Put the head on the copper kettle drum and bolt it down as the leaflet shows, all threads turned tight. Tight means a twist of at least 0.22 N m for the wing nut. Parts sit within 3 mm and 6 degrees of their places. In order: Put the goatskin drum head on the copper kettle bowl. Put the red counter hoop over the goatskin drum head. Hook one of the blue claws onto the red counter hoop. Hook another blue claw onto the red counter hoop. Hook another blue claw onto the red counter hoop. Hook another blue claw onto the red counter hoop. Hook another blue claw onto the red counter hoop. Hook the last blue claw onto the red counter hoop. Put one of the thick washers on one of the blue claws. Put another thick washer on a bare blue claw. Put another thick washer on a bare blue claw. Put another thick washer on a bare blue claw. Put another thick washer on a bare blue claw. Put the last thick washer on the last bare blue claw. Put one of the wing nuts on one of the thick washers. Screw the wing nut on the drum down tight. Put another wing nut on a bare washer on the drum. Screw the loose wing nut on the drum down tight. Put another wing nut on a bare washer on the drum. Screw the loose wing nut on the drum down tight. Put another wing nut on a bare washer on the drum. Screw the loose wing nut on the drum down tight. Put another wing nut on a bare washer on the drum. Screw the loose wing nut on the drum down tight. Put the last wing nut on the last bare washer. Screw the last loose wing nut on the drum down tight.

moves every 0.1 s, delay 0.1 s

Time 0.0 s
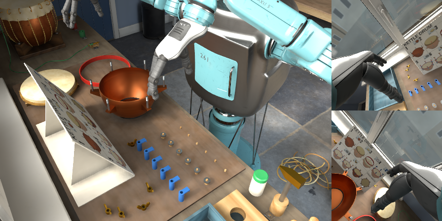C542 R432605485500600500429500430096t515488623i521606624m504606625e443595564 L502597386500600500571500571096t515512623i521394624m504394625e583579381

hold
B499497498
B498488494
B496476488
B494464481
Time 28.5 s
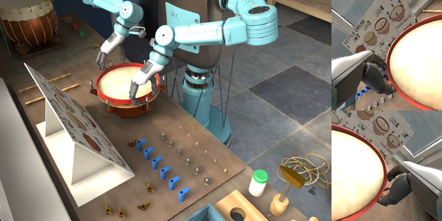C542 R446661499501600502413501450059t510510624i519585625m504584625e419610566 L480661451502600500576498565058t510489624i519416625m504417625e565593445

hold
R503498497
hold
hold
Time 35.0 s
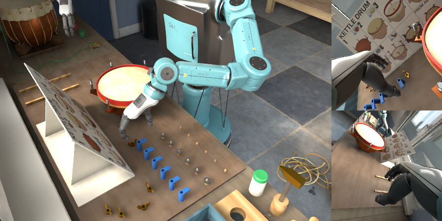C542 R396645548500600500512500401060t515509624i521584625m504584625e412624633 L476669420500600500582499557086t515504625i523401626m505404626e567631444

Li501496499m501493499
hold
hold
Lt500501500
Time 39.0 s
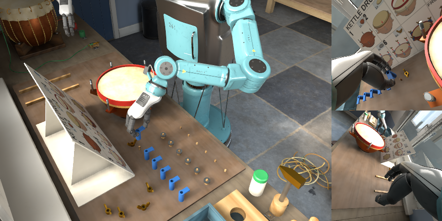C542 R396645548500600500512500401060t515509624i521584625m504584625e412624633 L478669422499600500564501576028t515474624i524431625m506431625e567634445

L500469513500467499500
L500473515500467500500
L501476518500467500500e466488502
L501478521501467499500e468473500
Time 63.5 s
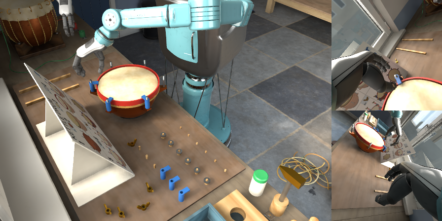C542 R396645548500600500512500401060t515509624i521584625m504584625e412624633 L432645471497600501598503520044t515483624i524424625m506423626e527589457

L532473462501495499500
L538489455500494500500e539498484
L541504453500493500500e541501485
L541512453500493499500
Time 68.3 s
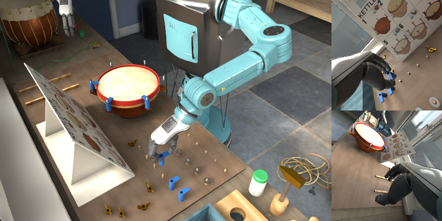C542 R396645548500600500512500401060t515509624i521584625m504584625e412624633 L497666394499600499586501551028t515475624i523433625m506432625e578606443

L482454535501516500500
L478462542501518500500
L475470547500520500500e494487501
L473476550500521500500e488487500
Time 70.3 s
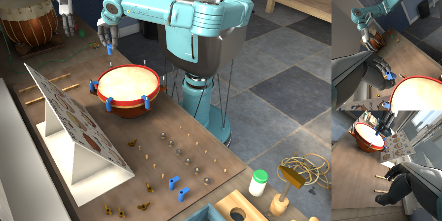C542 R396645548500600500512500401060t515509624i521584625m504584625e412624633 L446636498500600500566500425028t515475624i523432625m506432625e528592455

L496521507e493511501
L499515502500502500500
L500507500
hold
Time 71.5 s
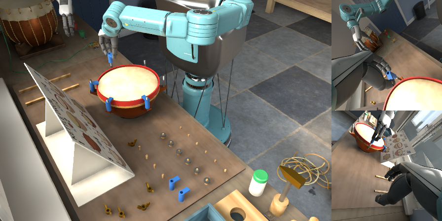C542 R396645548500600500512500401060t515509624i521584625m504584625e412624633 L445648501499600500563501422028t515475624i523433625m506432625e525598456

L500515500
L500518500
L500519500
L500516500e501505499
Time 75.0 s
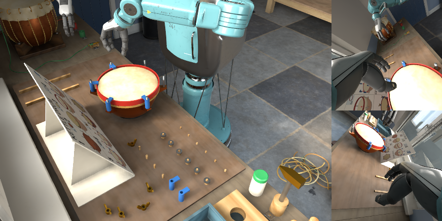C542 R396645548500600500512500401060t515509624i521584625m504584625e412624633 L457630476498600501585502447044t515483625i524424625m506424625e547589448

L528514446500481500500e538508493
L529515447500480499500e535508495
L528517448500480499500e532509497
L527518448499480500500e529509499
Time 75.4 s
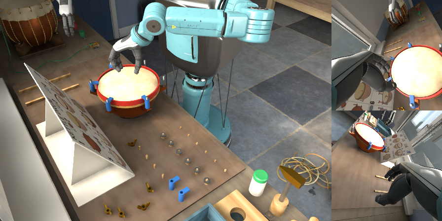C542 R396645548500600500512500401060t515509624i521584625m504584625e412624633 L469635453498600501596502473044t515483625i524424625m506424625e563592445

L527518448499479500500e527508500
L528518448500479499500
L528519448500480499500
L527520448500481500500
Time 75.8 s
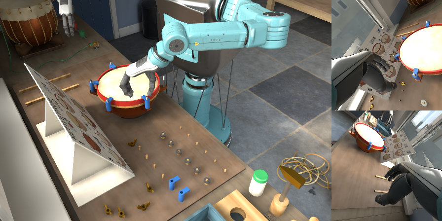C542 R396645548500600500512500401060t515509624i521584625m504584625e413624633 L480643430499600500600501503044t515483625i524424625m506424625e574596444

L527520449499481500500
L527521449499482499500e507507500
L527523449499483500500e505507500
L526526450500484500500e500508499
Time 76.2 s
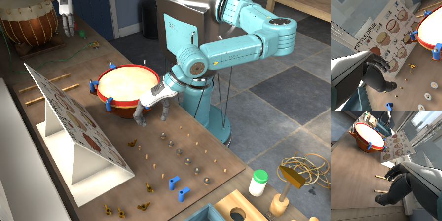C542 R396645548500600500512500401060t515509624i521584625m504584625e413624633 L491652408499600500595501530044t515483625i524424625m506424625e580601444

L525529454500485500500e497511498
L521529460499487499500
L516531468499490499500
L511530477499493500500
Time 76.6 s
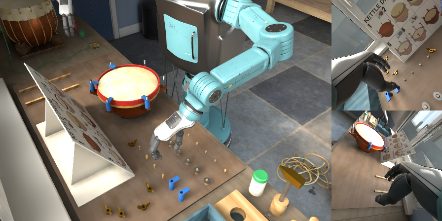C542 R396645548500600500512500401060t515509624i521584625m504584625e412624633 L501664389499600500586500550044t515483625i524424625m506424625e578605443

L507528486499495500500
L503523494499496500500
L501515498
hold
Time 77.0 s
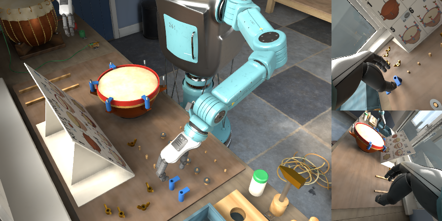C542 R396645548500600500512500401060t515509624i521584625m504584625e412624633 L504675382500600499582501557044t515483625i524424625m506424625e576611442

L500501500
hold
hold
L501507500
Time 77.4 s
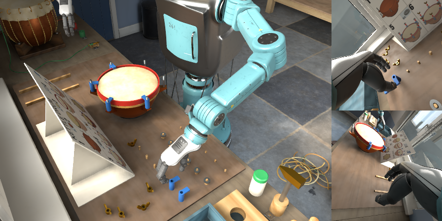C542 R396645548500600500512500401060t515509624i521584625m504584625e412624633 L504677382500600499582501558044t515483625i524424625m506424625e575611442

L502514501501499500500
L502517501
L501514500
L500511500
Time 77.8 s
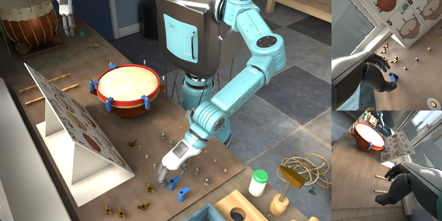C542 R396645548500600500512500401060t515509624i521584625m504584625e412624633 L505682382500600500581500559044t515483625i524424625m506424625e575613442

L500508500
hold
hold
hold
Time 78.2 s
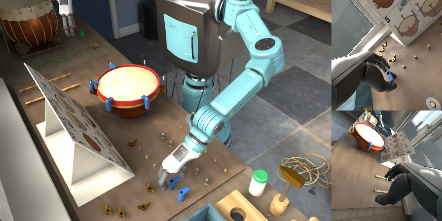C542 R396645548500600500512500401060t515509624i521584625m504584625e412624633 L505685382500600500581500558044t515483625i524424625m506424625e574615442

Lt500493500i500505500m500506500
Lt500488500i500511500m500511500
Lt501496500i500501500m500501500
Lt501493499i500502500m500502499
Lt501492498i500502499m500502498
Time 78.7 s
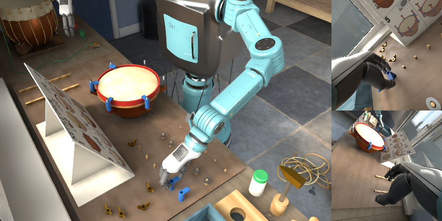C542 R396645548500600500512500401060t515509624i521584625m504584625e412624633 L505685382500600500581500558032t515476625i524430625m506430626e574615442

Lm500504499
hold
Lt500493499m500503500
L499494500
L499484500
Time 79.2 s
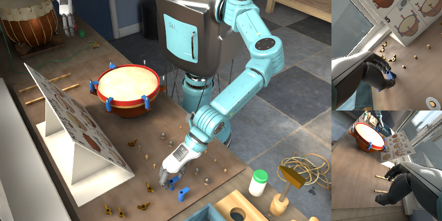C542 R396645548500600500512500401060t515509624i521584625m504584625e412624633 L505685382500600500581500558028t515474624i524431625m506431625e575615442

L499470501499503500500m500503499e506485501
L499458504499509500500e507482501
L498450510500515500500e508483502
L495446519501520500500e508485503
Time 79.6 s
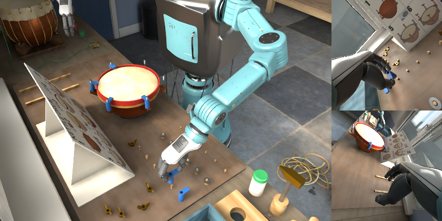C542 R396645548500600500512500401060t515509624i521584625m504584625e412624633 L505673382500600499584501554028t515473624i524431625m506431625e577610443

L493448528501524500500e507485503
L491455537500527500500
L488464544500529500500
L487471549501530500500
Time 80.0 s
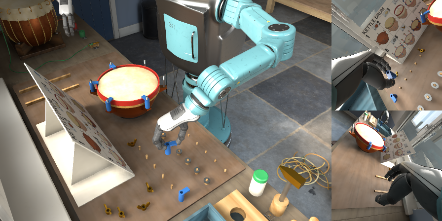C542 R396645548500600500512500401060t515509624i521584625m504584625e413624633 L502652394499600499597501523028t515473624i524431625m506431625e580604444

L487478551501531500500
L486483551501531499500
L486487551501532499500e490494499
L486489552501532500500e489494499
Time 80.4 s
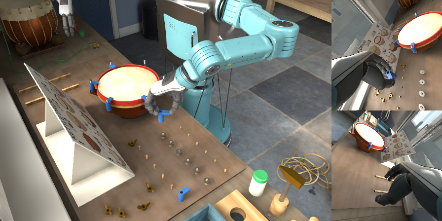C542 R396645548500600500512500401060t515509624i521584625m504584625e412624633 L497642414499600499598501479028t515473624i524431625m506431625e580602444

L486490552501532500500e484495498
L486492551501532500500e481496498
L486493551500532500500e478496498
L486493551500532500500e473496498
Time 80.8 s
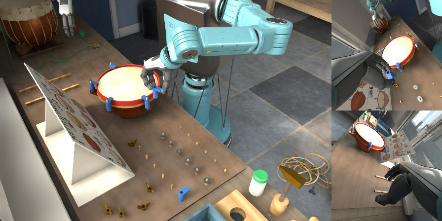C542 R396644548500600500512500401060t515509624i521584625m504584625e413624633 L492637436499600500578501437028t515473624i524431625m506431625e574599443

L486492551501532499500e472495500
L486492552501531499500e468494501
L486493553500531500500e466493503
L485494554500531500500
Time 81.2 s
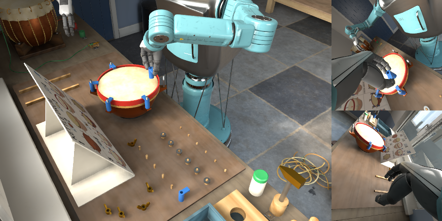C542 R396645548500600500512500401060t515509624i521584625m504584625e412624633 L487634458500600500541500409028t515473624i524431625m506431625e562597444

L485495556501530500500
L485498558501528500500
L485502556500526500500e458495513
L486507553500523500500t501494499e459496515
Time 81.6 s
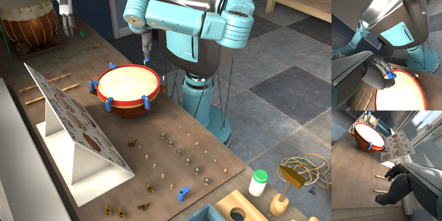C542 R396645548500600500512500401060t515509624i521584625m504584625e413624633 L481632482500600500498500400028t515473624i524431625m506431625e545596447

L488513545501519500500
L491521533501514500500
L495523520500510500500
L498522510500506500500
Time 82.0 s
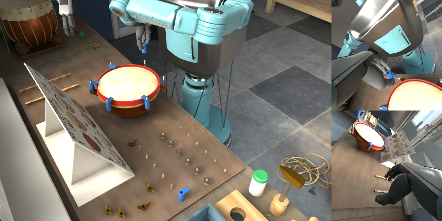C542 R396645548500600500512500401060t515509624i521584625m504584625e412624633 L476638501500600500469501405028t516473624i524431625m506431625e530597453

L499516503
L500508500
hold
hold
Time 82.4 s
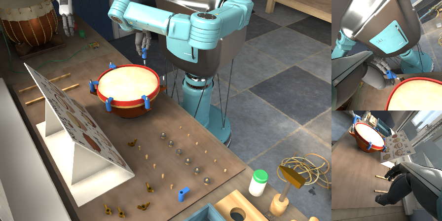C542 R396645548500600500512500401060t515509624i521584625m504584625e412624633 L476645504500600500464501407028t516473624i524431625m506431625e527600454

L500502498502502500500
L500505497504503499500e499504500
L499506498504502499500
L499505499
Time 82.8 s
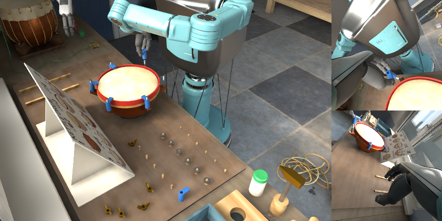C542 R396645548500600500512500401060t515509624i521584625m504584625e412624633 L476646503501600503462503407028t516473624i524431625m506431625e527602454

L500505500
L500506500
L500510500
L500514500
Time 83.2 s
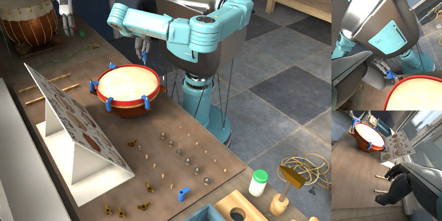C542 R396645548500600500512500401060t515509624i521584625m504584625e413624633 L476648503501600505462505408028t516473624i524431625m506431625e527603453

L500518500
L500520500
L500516500m500504498
L500512500e500502500
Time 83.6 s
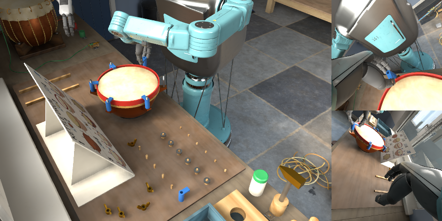C542 R396645548500600500512500401060t515509624i521584625m504584625e413624633 L476655503501600505462505408028t516473624i524431625m506431625e527607453

L500507500e500499500
L500504500
hold
hold
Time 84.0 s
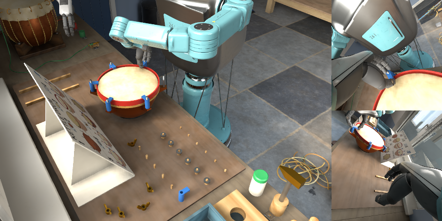C542 R396645548500600500512500401060t515509624i521584625m504584625e412624633 L476659503501600505462505408028t516473624i524431625m506431624e527608453

hold
Lt500497499i500501500m500502499
Lt500499500i500501500m500501500
Lt500501500i500499500m500499500
Lt500502500i500498500m500498500
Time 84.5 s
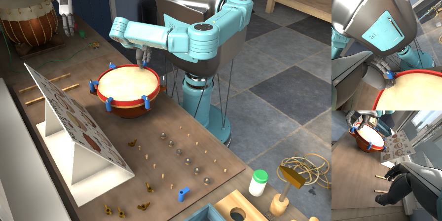C542 R396645548500600500512500401060t515509624i521584625m504584625e412624633 L476659503501600505462505408029t516474624i524430625m506431624e527608453

Lt500502500i500497500m500497500
Lt500503500i500497500m500497500
Lt500507500i500495500m500495500
hold
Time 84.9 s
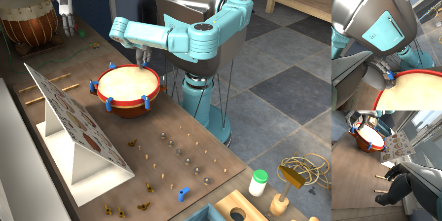C542 R396645548500600500512500401060t515509624i521584625m504584625e412624633 L476659503501600505462505408034t516476625i524428625m506428625e527608453

hold
Lm500499501
L500494500
L500484500
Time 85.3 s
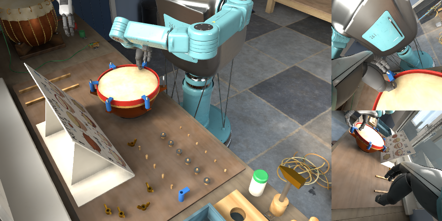C542 R396645548500600500512500401060t515509624i521584625m504584625e412624633 L476659503501600505462505408044t516482625i524424625m506424625e527608453

L501472499500498500500
L501461497500493500500
L503453489500487500500e517475495
L507451478500482499500e527473492
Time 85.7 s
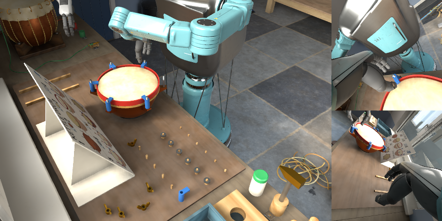C542 R396645548500600500512500401060t515509624i521584625m504584625e412624633 L476648502501600505466505406044t516483625i524424625m506424626e529604452

L511458465500479499500e536480489
L514471453500477500500e541490487
L516485446500475500500e543495488
L516496444500473499500
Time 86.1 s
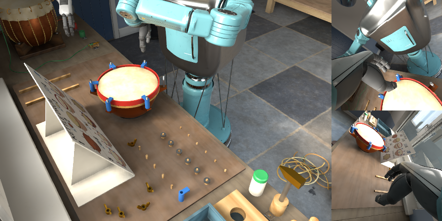C542 R396645548500600500512500401060t515509624i521584625m504584625e412624633 L480631489500600505495505400044t516483625i524424625m506424626e542595448

L516503445500472499500
L516509447500471499500
L516512447500471499500e540507497
L516513448500471499500e535506499
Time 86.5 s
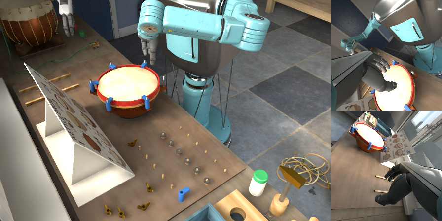C542 R396645548500600500512500401060t515509624i521584625m504584625e413624633 L486631465499600505535505407044t516483625i524424625m506424626e560597444

L515514450499470500500e531506500
L514515450499470499500e529506502
L515515450499470499500
L515515451499470499500
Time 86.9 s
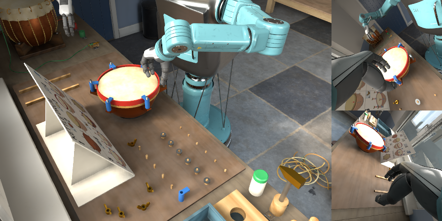C542 R396645548500600500512500401060t515509624i521584625m504584625e412624633 L492637443498600504572505430044t516483625i524424625m506424626e574600443

L515516451499470500500
L514516450500470500500
L515517450500470499500e511504502
L515517450499471499500e508501502
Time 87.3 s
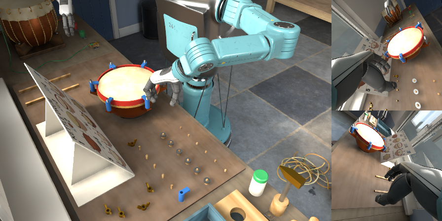C542 R396645548500600500512500401060t515509624i521584625m504584625e412624633 L498644422497600503595504468044t516483625i524424625m506424626e582603444

L515518449499471499500
L515520448499472499500
L514523448499473499500
L514525449499474499500
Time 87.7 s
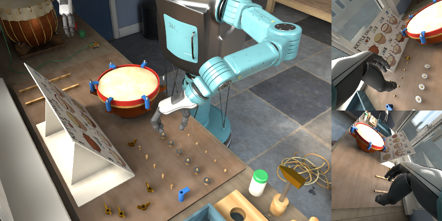C542 R396645548500600500512500401060t515509624i521584625m504584625e412624633 L504652400498600502599502510044t516483625i524424625m506424626e583605444

L514528452499476499500
L512531456499479499500
L509532465499483499500e479510496
L506531475499488499500
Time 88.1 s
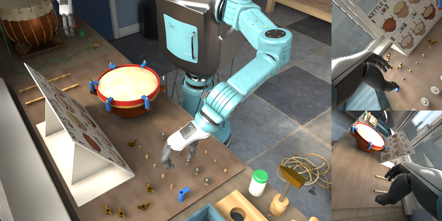C542 R396645548500600500512500401060t515509624i521584625m504584625e412624633 L509663379499600501590501544044t516483625i524424625m506424626e577609443

L503528485499491499500
L501524493499494500500
L500516498499497500500
L500507500
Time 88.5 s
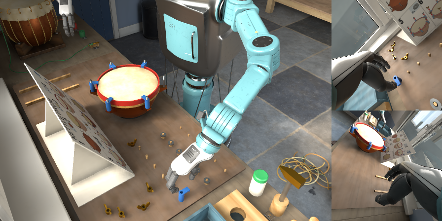C542 R396645548500600500512500401060t515509624i521584625m504584625e412624633 L511675372499600500583500556044t516483625i524424625m506424626e571614442

hold
hold
hold
hold
L501507500
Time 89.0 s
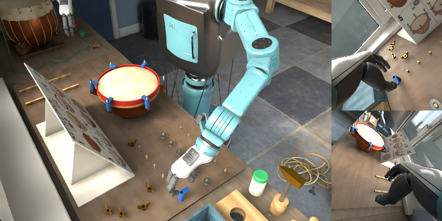C542 R396645548500600500512500401060t515509624i521584625m504584625e412624633 L511677372499600500582501557044t516483625i524424625m506424626e571615442

L502514500500499500500
L502517501
L501515501
L500511500
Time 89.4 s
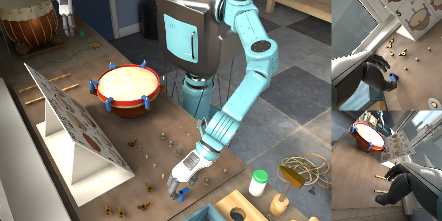C542 R396645548500600500512500401060t515509624i521584625m504584625e412624633 L512682372499600500582501558044t516483625i524424625m506424626e571617442

L500507500
L500503500
hold
hold
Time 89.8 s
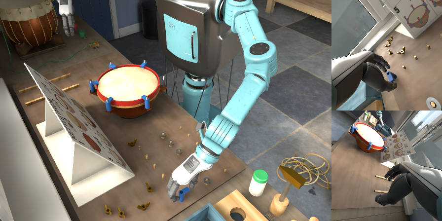C542 R396645548500600500512500401060t515509624i521584625m504584625e412624633 L512685372499600500582501558044t516483625i524424625m506424626e571619442

Lt499496500i500502501m500503500
Lt499491500i500508501m500509500
Li500509500
Lt500495499i499503499m500503499
Lt501492498i499503498m500503498
Li499501499
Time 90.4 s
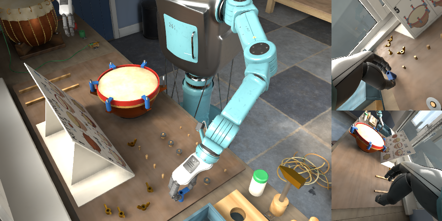C542 R396645548500600500512500401060t515509624i521584625m504584625e412624633 L512685372500600500582501558030t515476625i524431625m506431626e571619442

L500499500t501492499i500503500
L499489500m500503499
L499477501500502500500t500494499
L498466507500510500500
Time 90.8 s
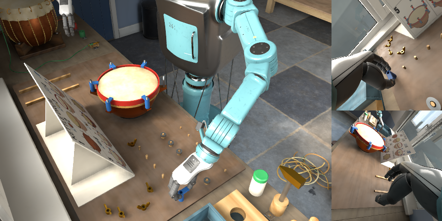C542 R396645548500600500512500401060t515509624i521584625m504584625e412624633 L512683372500600500582501558028t515474624i524431625m506431625e571618442

L497461516500520500500t500493498i499504499m500505499e509483501
L495464527500527500500
L493471535500531500500
L492479539500534500500
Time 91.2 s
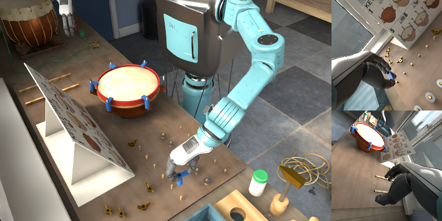C542 R396645548500600500512500401060t515509624i521584625m504584625e413624633 L511668378499600499593501536028t515474624i524431625m507432625e575612442

L492483538501535500500
L492487537501534500500
L492489536501534500500e492496499
L493491536501535500500e488495498
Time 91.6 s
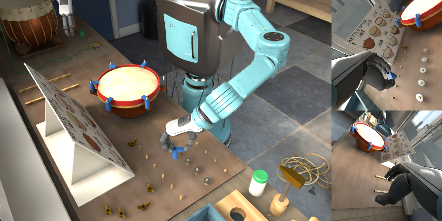C542 R396645548500600500512500401060t515509624i521584625m504584625e413624633 L508661394499600499599501488028t515474624i523432625m507432625e577611443

L493491535501535499500
L493492533500534499500
L493493533500534500500
L493493532501534500500
